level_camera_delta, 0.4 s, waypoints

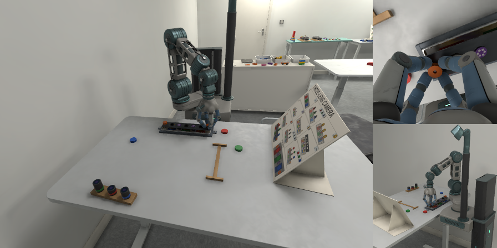R 87 516 837, 0 100 -1, -16 1 99, 22, tips 0 -20 157, 21 0 158, 0 21 158, -21 0 158. Base. Camera 568, -3 52 86, 100 7 0

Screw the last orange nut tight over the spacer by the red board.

R500501500500597500482t500509495i486500493m500484493r516500492 B500500500
